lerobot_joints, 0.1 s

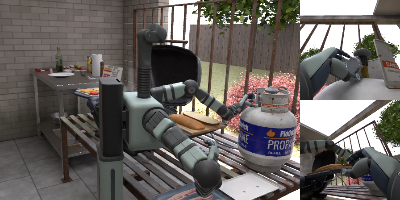R joints 48 75 72 125 -50 -43 -71, 316 -122 258, -11 99 0, 68 8 73, 26, tips 13 20 104, 17 59 105, 4 58 105, -11 59 102. L joints 111 -11 0 61 24 70 61, 770 115 403, 90 -43 1, -23 -49 -84, 42, tips 12 -3 104, 13 -79 105, 5 -36 58, -8 -35 51. Torso joints 590. Base. Camera -268 -1243 772, 27 94 -24, 96 -27 2
{"right_j1.pos": 48.4, "right_j2.pos": 75.2, "right_j3.pos": 71.8, "right_j4.pos": 125.5, "right_j5.pos": -50.1, "right_j6.pos": -42.6, "right_j7.pos": -70.5, "right_grip.pos": 33, "right_thumb_x.pos": 12.5, "right_thumb_y.pos": 19.9, "right_thumb_z.pos": 104.3, "right_index_x.pos": 17.3, "right_index_y.pos": 59.0, "right_index_z.pos": 105.5, "right_middle_x.pos": 3.7, "right_middle_y.pos": 58.4, "right_middle_z.pos": 105.2, "right_ring_x.pos": -10.7, "right_ring_y.pos": 59.0, "right_ring_z.pos": 102.3, "left_j1.pos": 110.8, "left_j2.pos": -10.8, "left_j3.pos": 0.3, "left_j4.pos": 61.2, "left_j5.pos": 23.8, "left_j6.pos": 70.0, "left_j7.pos": 61.2, "left_grip.pos": 52, "left_thumb_x.pos": 12.3, "left_thumb_y.pos": -3.3, "left_thumb_z.pos": 104.1, "left_index_x.pos": 12.6, "left_index_y.pos": -78.8, "left_index_z.pos": 105.2, "left_middle_x.pos": 5.5, "left_middle_y.pos": -36.2, "left_middle_z.pos": 58.2, "left_ring_x.pos": -8.2, "left_ring_y.pos": -34.6, "left_ring_z.pos": 50.7, "t1.pos": 590.2, "forward.pos": 0.0, "left.pos": 0.0, "turn_left.pos": 0.0}

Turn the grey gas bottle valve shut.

{"right_j1.pos": 48.4, "right_j2.pos": 75.2, "right_j3.pos": 71.8, "right_j4.pos": 125.5, "right_j5.pos": -50.1, "right_j6.pos": -42.6, "right_j7.pos": -70.5, "right_grip.pos": 33, "right_thumb_x.pos": 12.4, "right_thumb_y.pos": 20.1, "right_thumb_z.pos": 104.3, "right_index_x.pos": 17.2, "right_index_y.pos": 59.0, "right_index_z.pos": 105.5, "right_middle_x.pos": 3.6, "right_middle_y.pos": 59.1, "right_middle_z.pos": 105.3, "right_ring_x.pos": -10.6, "right_ring_y.pos": 59.6, "right_ring_z.pos": 102.3, "left_j1.pos": 110.8, "left_j2.pos": -10.9, "left_j3.pos": 0.3, "left_j4.pos": 61.3, "left_j5.pos": 23.8, "left_j6.pos": 70.0, "left_j7.pos": 61.2, "left_grip.pos": 49, "left_thumb_x.pos": 13.0, "left_thumb_y.pos": -4.1, "left_thumb_z.pos": 103.8, "left_index_x.pos": 12.6, "left_index_y.pos": -75.8, "left_index_z.pos": 105.2, "left_middle_x.pos": 5.5, "left_middle_y.pos": -36.2, "left_middle_z.pos": 62.2, "left_ring_x.pos": -8.2, "left_ring_y.pos": -33.8, "left_ring_z.pos": 54.4, "t1.pos": 590.2, "forward.pos": 0.0, "left.pos": 0.0, "turn_left.pos": 0.0}
